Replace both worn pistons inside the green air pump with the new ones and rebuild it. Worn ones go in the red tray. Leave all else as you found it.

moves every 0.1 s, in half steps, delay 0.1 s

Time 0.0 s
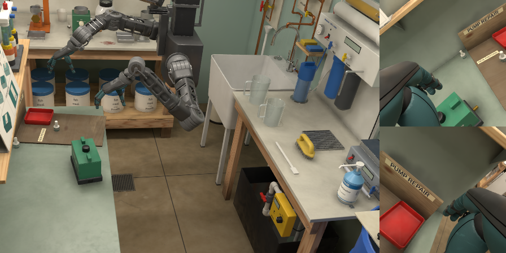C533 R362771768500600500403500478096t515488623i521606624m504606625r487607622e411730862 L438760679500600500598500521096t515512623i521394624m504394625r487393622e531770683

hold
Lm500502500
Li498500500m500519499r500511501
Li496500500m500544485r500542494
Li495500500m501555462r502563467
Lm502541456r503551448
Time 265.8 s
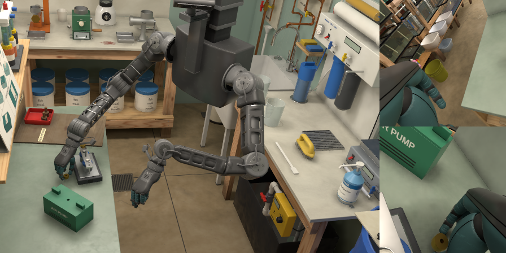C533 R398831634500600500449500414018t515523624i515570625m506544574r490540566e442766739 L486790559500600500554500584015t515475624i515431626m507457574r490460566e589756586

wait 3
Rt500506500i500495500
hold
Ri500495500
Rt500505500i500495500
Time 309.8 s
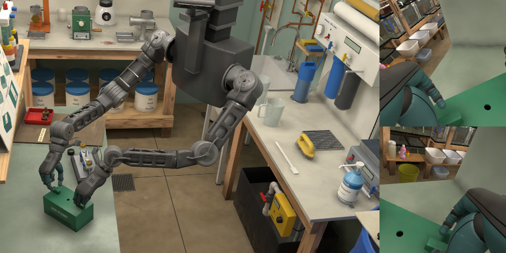C533 R400806586522597487448500415010t515530623i516566625m506543573r490540565e440757696 L429806570479597514553500585015t515475624i515431626m507457574r490460566e543757600

R500518500t500495501i499503501m500500501r500500501 L500522500
R500506502
hold
hold
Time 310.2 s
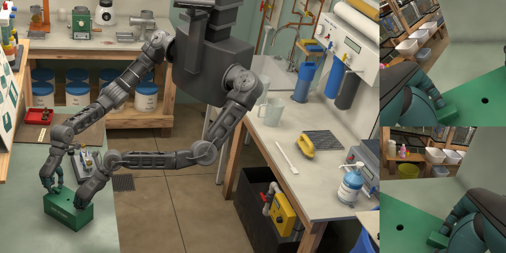C533 R400810586522597486448500415013t516527624i515567625m506543574r490540566e441758695 L429810570479597514553500585015t515475624i515431626m507457574r490460566e542758602

Rt500505500i500495500 Lt500495500i500506500
hold
Ri500495500 Lt500495500i500506500
Rt499504500i500495500 Lt500496500i500502500
Ri500495500 Lt500496500
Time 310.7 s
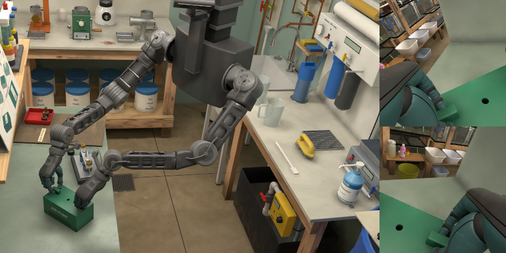C533 R400810586521597486447500415008t516530624i516564626m506543574r490540566e441758695 L429810570479597514553500585009t515471624i515436626m507457574r490460566e542758602

Rt500503500i501494500 Lt500496500
Rt501504499i501494498 Lt500496500
Rt502517494i503482493m500500498r500500498 Lt500499500i500503500
Rt503529487i505472486m500500497r500500497 Lt501488496i502515496m500500499r500500499
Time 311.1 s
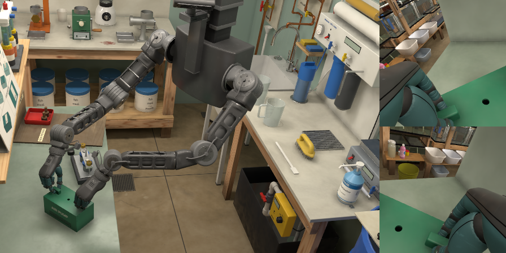C533 R400809586521597486447500415004t515532624i516560626m506543574r490540566e441758695 L429810570479597514553500585004t515466625i515437626m507457574r490460566e542758602

Rt503532485i506469484m500500497 Lt503477490i505526489m500500497r500500497
Ri506469484m500500497r500500497 Lt504468484i506532483
Rm500500497r500500497 Li506531484m500500497r500500497
Rt504531486m500500497 Lt504468485m500500497r500500497
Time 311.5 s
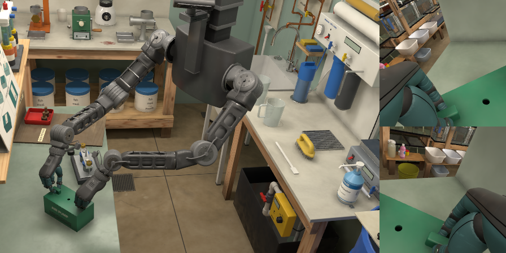C533 R400810587521597486447500415002t515534624i516559625m506543571r490540563e441758695 L429811570479597514553500585001t515465624i516440625m507457572r490460564e542758602

R500498500m500500497r500500497 L498496500i506531484m500500497
R500494498 L498492500m500500497r500500497
R500484498m500500497r500501497 L500482500
R500470498 L500470500m500500497r500499497
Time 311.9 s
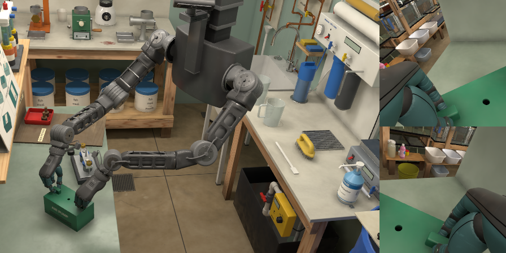C533 R400809587521597487447500415002t515534624i516559625m507544567r490540559e441758695 L429810570479597514553500585001t515465624i516440625m507456568r490460560e542758602

R498450498m500500497r500501498 L498450500
R498430500 L498430500m500500497r500499498
R498414498 L498414500e499480477
R498408498m500501499r500501499 L498410500m500499498r500499499
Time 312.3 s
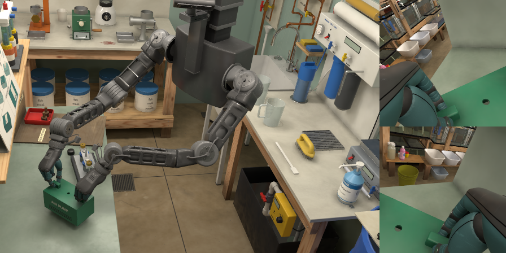C533 R400799586521597486447500415002t515534624i516559625m507544564r490542557e439757697 L429800570479597513553500585001t515465624i516440625m507456565r490459557e543757600

R498406498 L498408498
R499408504500502500500 L500408502
R503420527500506500500 L498420520500506500500m500499499r499499499
R505438554502510500500 L497436542500512500500
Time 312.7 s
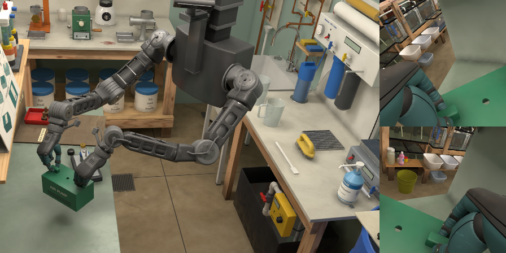C533 R400780587521597486447499415002t515534624i516559625m507545563r490543556e436753696 L429781570479597513553500585002t515465624i516440625m507455563r490458556e542752595

R508468581502516500500 L497466565500518498500
R511490594500520500500 L497490575500522498500
R513502603500522498500 L496504581500522500500e502512509
R513502603500522498500e507528595 L495504583502522500500e500510510
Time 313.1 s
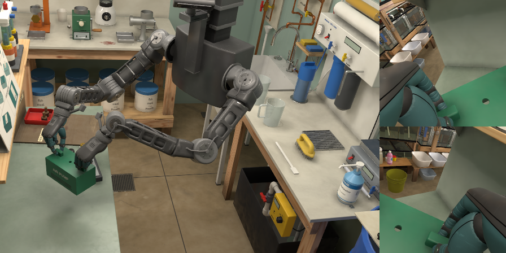C533 R401771602519597484438499422002t515534624i516559625m507545563r490543556e434758710 L428772582481597516563500578002t515465624i516440625m507455563r489457556e541752596

R512502600500522500500 L493502582502522500500e497510514
R513504603500522500500 L493500582500524500500
R516504601500522498500 L493502582500524500500
R514502601502522498500 L493502584502522500500
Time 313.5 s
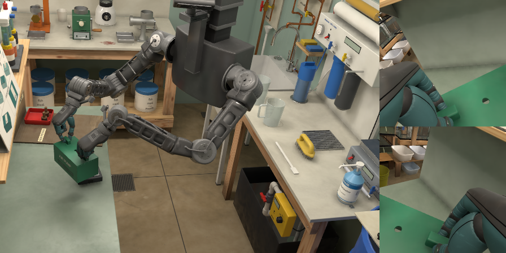C533 R403772624516597481425499433002t515534624i516559625m507545563r490543556e437763731 L427773600484597519575500566002t515465624i516440625m507455563r489457556e540754599

R514502599502522500500 L493502584502522500500
R514504599500522500500 L493502584500522500500
R514504599500522500500 L493502584500522500500
R515502597500520500500 L491502584500522500500
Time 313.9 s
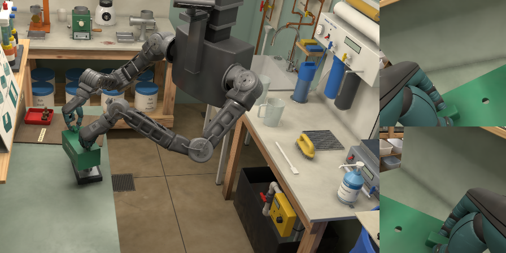C533 R406773646513597479415499447002t515534624i516559625m507545563r490543556e443764750 L425773619487597522585499553002t515465624i516440625m507455563r489457556e538756603

R513502584500518498500 L491502574500520500500
R510502569502516498500 L493500562502516500500e485490505
R506502538502510500500 L497500536502510500500e491488494
R501502513 L498498512500504500500
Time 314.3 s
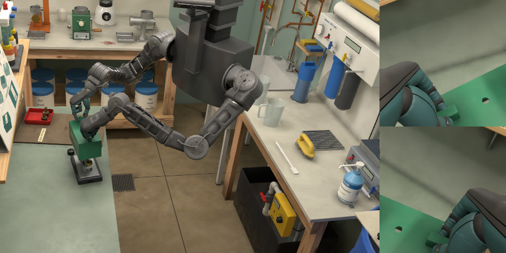C533 R409773665510597477409500459002t515534624i516559625m507545563r490543556e452763766 L424774635490597524591499540002t515465624i516440625m507455563r489457556e534755607

hold
hold
R502522498498502500500 L500522498500504500500
R507546497498504500500 L501544496498506502500
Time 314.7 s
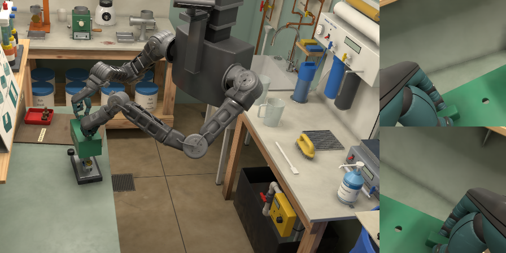C533 R409773666509597478408500461002t515534624i516559625m507545563r490543556e453763767 L424774636491597524592499539002t515465624i516440625m507455563r489457556e534755606

R507558497498504500500 L502558498
R502558498 L498556498
R500558500 L498556500
R500558500t505531485r500501500 L500558502
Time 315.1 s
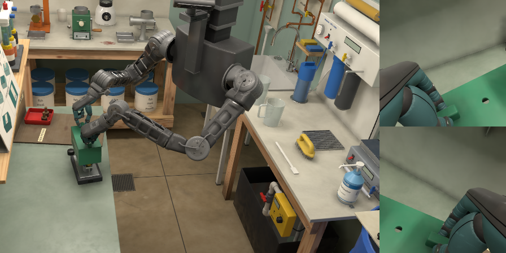C533 R410784666509597476407499463002t515534624i516559625m507545563r490543556e459765769 L424785635491597523593500537002t515465624i516440625m507455563r489457556e536758607

R500556500 L500556500
R500548500 L500548500
R502530500 L500528500
hold
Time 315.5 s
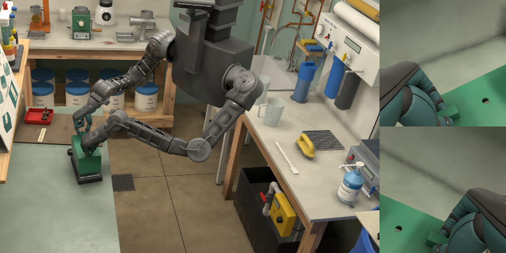C533 R410796666509597476407499463002t515535624i516559625m507545563r490543556e464766770 L424797636491597523593500537002t515465624i516440625m507455563r489457556e539761610

hold
hold
L500500500
R500502498 L500504500
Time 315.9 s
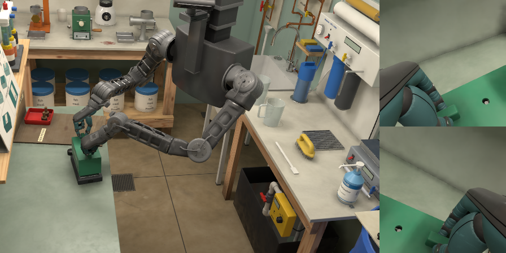C533 R410797666509597476407499463002t515535624i516559625m507545563r490543556e464766770 L424798636491597523593500537002t515465624i516440625m507455563r489457556e539761610

R500508498 L502508502
R500510500500498500500 L502510502
R500510500 L500510502
R500510500 L500510502
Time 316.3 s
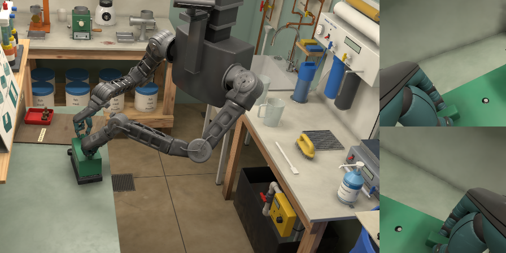C533 R410799666509597476407499463002t515535624i516559625m507545563r490543556e465766771 L424799636491597523593500537002t515465624i516440625m507455563r489457556e539762610

R500510500 L500510500
R500510500 L500510500
R500512500 L500510502
R500512498 L500510500
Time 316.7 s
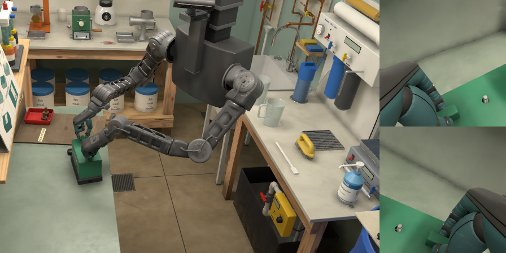C533 R410801666509597476407499462002t515535624i516559625m507545563r490543556e465767771 L424802636491597523593500537002t515465624i516440625m507455563r489457556e540762611

R500510498 L500510500
L500506500
Le499498496
hold
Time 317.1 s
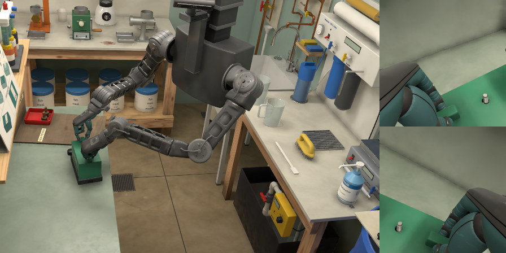C533 R410803666509597476407499462002t515535624i516559625m507545563r490543556e466767770 L424803636490597523593501537002t515465624i516440625m507455563r489457556e540762611

hold
R502504500t504524490i504476489 L502506500t503475490i505524490
R502506500t501508497i501491497 Lt501491497i502509497
Rt500499500i500501500 Lt500501500i500499500
R500502500502498500500t500497500i499503500 L502502500t500503500i500497500
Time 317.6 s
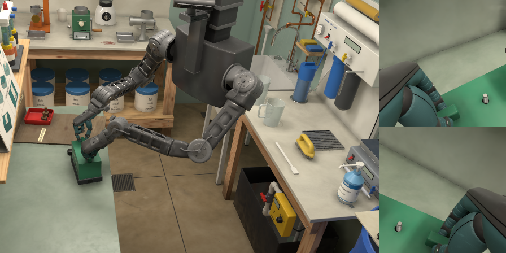C533 R409803666509597476407499462003t515533624i516559625m507545563r490543556e466767771 L424803636490597523593501537003t515465624i515440625m507455563r489457556e540762610

R495482503502490502500t500496500i500505500e475484511 L502478500t500505500i500495500
R486462507503476505500t500485500i499515499m500500502r500498504 L506452493t500510500i500492500m500502504r500502504
R472464519506452509500t500487501m500499507r500497506 L526448471496500499500t500507500i500493499m500501504r500501505
R462482527512430513500t500491500i500509500m500500507r500497507 L552466445492500498500i500497500m499501508r501501505
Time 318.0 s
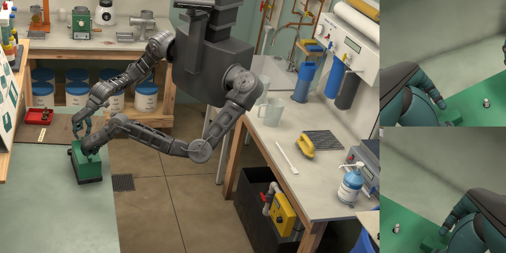C533 R408798667509597479413497450018t515524624i515570625m507545564r490542558e461763773 L425797635490597523593501536013t515473624i515432625m507456565r489458558e540762609

R459492530514420513500t500498500i500502500m500500506r500499506 L569484433493500496500i500501500m499501507r501501506
R457492532512418513500m500500505e412382531 L572490427493500496500m500500506e566496446
R457492530510420512500e426394513 L570494427493500496500m500500502r500501504e566492448
R461496529510426512500r500500501e435408497 L570496431493500496500m500500502e565492454
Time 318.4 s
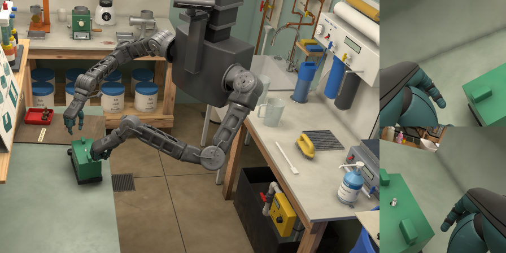C533 R398796675506600493456496410025t515519624i515575625m507544573r490540565e442741782 L440793620492598517593501537016t515475624i516431625m506457572r490459564e552762599

R468520524508440512500e458456485 L570496431493500494500
R478554520507454507500 L572494429491500494500
R492586511504474503500 L577496426491500496500
R499602504502490502500 L577496426493500496500
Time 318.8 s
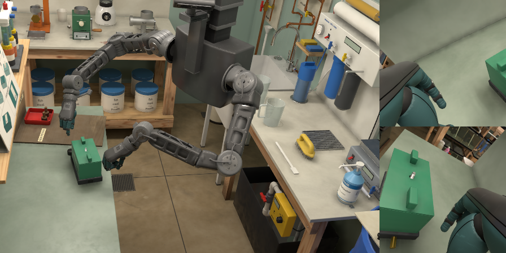C533 R392803679501600500495500400025t515519624i515575625m507544574r490540566e433731780 L455792605495599511593500537015t515475624i516432625m506457574r490460566e567759590

R504596501 L575494426493500496500
R502574498 L574494428491500496500
R500544500 L572494429491500496500
L572494429493500496500e573460474
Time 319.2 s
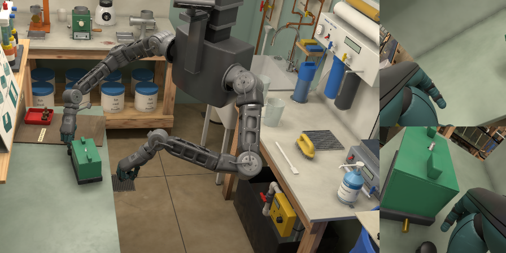C533 R392821679500600500497500400025t515519624i515575625m507544574r490540566e437743775 L472791589497600504593501537015t515475624i516432625m506457574r490460566e584755584

L564496438495500497500
L549496451495500497500
L526498473
hold
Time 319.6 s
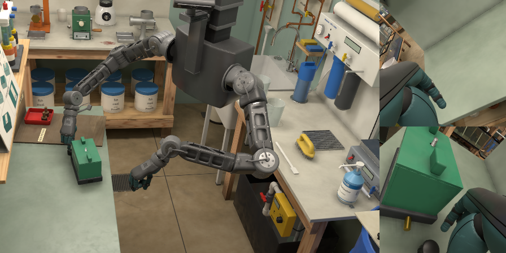C533 R392822679500600500497500400025t515519624i515575625m507544574r490540566e437745774 L484790577500600500593500537015t515475624i516432625m506457574r490460566e597747580

L500500498
hold
R500502500
R500516500
R498536502
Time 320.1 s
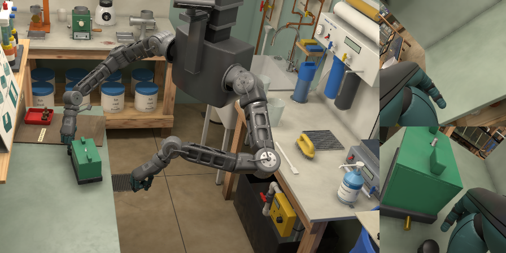C533 R392822679500600500497500400025t515519624i515575625m507544574r490540566e437745774 L485790577500600500593500537015t515475624i516432625m506457574r490460566e599747580

R498544502
R500540502
R500526502
hold
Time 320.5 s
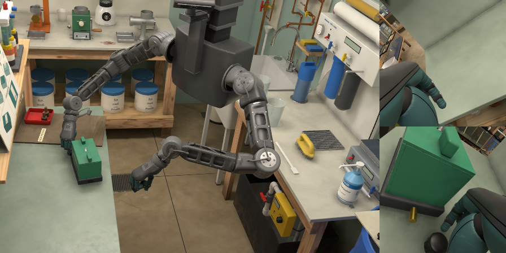C533 R392831680500600500497500400025t515519624i515575625m507544574r490540566e439749771 L485790577500600500593500537015t515475624i516432625m506457574r490460566e599747580

R498500500
hold
Rt500503500i500498500
Rt500504500i500491500
Rt500504500
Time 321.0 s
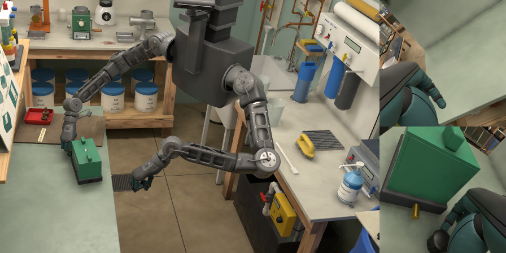C533 R392832680500600500497500400024t515520624i515574625m507544574r490540566e439750771 L485790577500600500593500537015t515475624i516432625m506457574r490460566e599747580

Rt500504500i500496500
Rt499500500i500501500
Rt500505499i501495499
Rt501511498i502487497m500500497r500500497
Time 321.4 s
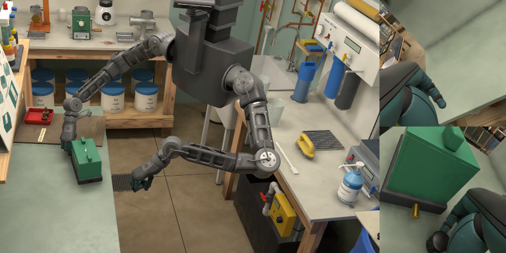C533 R392832680500600500497500400018t515523624i515569625m507544574r490540566e439750771 L485790577500600500593500537015t515475624i516432625m506457574r490460566e599747580

Rt501517496i502482495
Rt501517496m500500497r500500497
R500498500t501518495i502483495m500500497r500500497
R500492500m500500497
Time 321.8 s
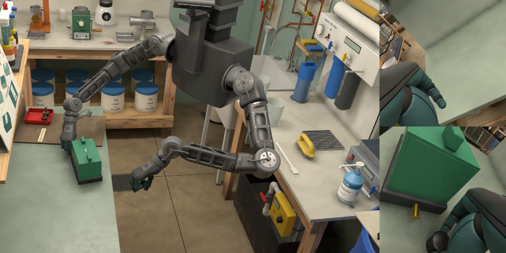C533 R392832680500600500497500400015t515524624i515566625m507544571r490540563e439750771 L485790577500600500593500537015t515475624i516432625m506457574r490460566e599747580

R500470500m500500497r500500497
R500446500m500500497r500501497
R498422500
R500406498500500498500m500500497r500501498
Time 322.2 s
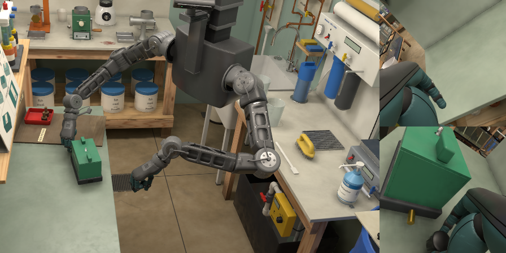C533 R392826680499600500496500400015t515525624i515566625m507544567r490541559e438746773 L485790577500600500593500537015t515475624i516432625m506457574r490460566e599747580

R500398498
R500398498t501517496m500501497r500501498
R506410493500486500500
R511426484500470500500
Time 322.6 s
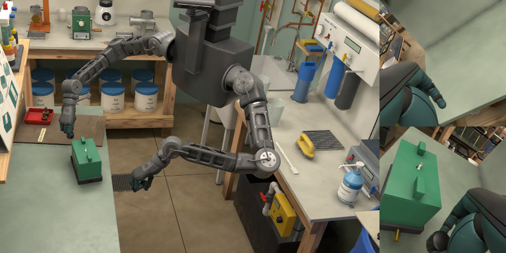C533 R392807680500600500496500400015t515525624i515566625m507544564r490542557e434733779 L485790577500600500593500537015t515475624i516432625m506457574r490460566e599747580

R520456473500450498500
R528484465500432498500
R533498460500424498500
R533500460500422498500
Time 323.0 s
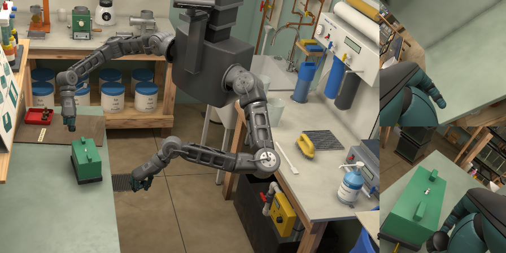C533 R396794675500600500531500405015t515525624i515566625m507545563r490542556e430734773 L485790577500600500593500537015t515475624i516432625m506457574r490460566e599747580

R533500460500422498500
R533500460500422500500
R533502460500424500500
R533500460500424500500
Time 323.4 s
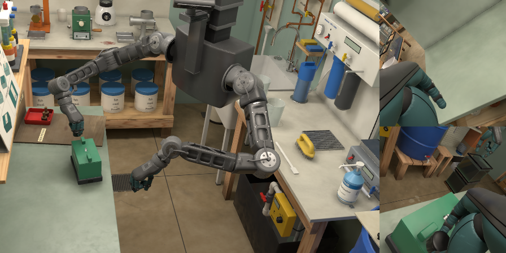C533 R403794666500600500578500438015t515525624i515566625m507545563r490542556e425744756 L485790577500600500593500537015t515475624i516432625m506457574r490460566e599747580

R533500460500422498500
R533500460500422498500e484498409
R533500458500422500500e474474417
R530500461500424500500e469458422
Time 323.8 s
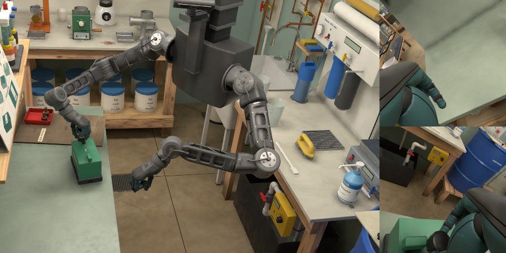C533 R411794657501600500600499491015t515525624i515566625m507545563r490542556e422747736 L485790577500600500593500537015t515475624i516432625m506457574r490460566e599747580

R525510470502440500500e478464438
R516522481500462500500e489478457
R510522492500482500500e496490479
R503510496500494500500
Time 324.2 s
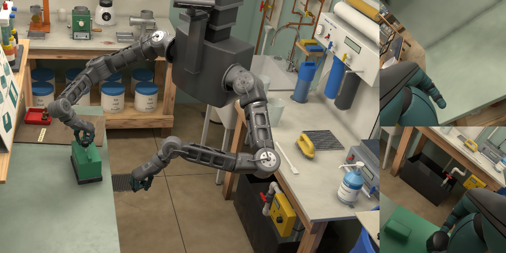C533 R416796651500600500594500535015t515525624i515566625m507545563r490542556e418740723 L485790576500600500593500537015t515475624i516432625m506457574r490460566e599747580

R500502500
hold
hold
hold
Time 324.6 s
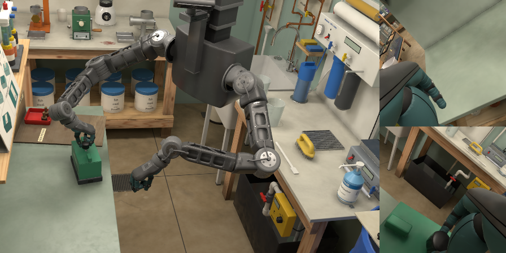C533 R416797650500600500593500538015t515525624i515566625m507545563r490542556e418739722 L485790577500600500593500537015t515475624i516432625m506457574r490460566e599746580

hold
R502500500502500500500
R502502498
R502506498
R500508500
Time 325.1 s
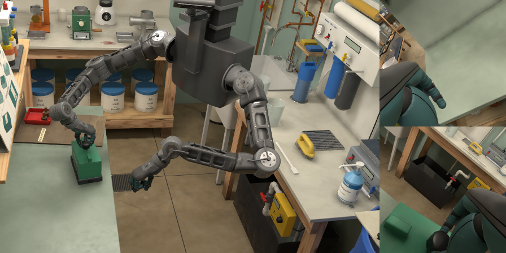C533 R417798650500600501593500538015t515525624i515566625m507545563r490542556e418739721 L485790577500600500593500537015t515475624i516432625m506457574r490460566e599746580

R500510500
R500510500
R500510500
R500508500
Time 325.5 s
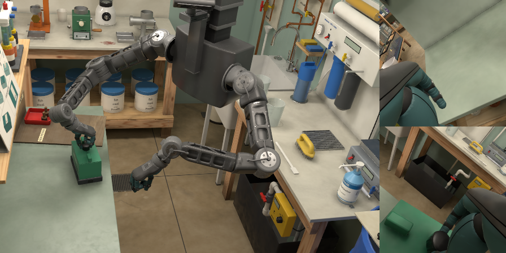C533 R417800650500600501593500538015t515525624i515566625m507545563r490542556e418740721 L485790577500600500593500537015t515475624i516432625m506457574r490460566e599746580

R500508500
R500508500
hold
hold
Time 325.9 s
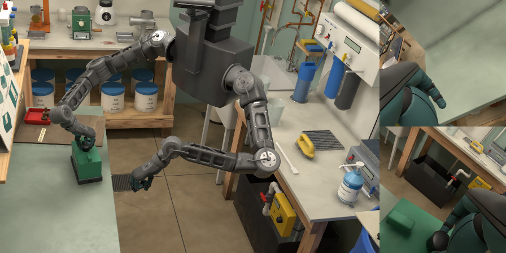C533 R417801650500600501593500538015t515525624i515566625m507545563r490542556e418740721 L485790577500600500593500537015t515475624i516432625m506457574r490460566e599746580

R500504500500542502500
R500504498500586502500t500515496i503484495r500501500
R500502500500604502500
R500504500500606502500t500514497i502485496e505498593
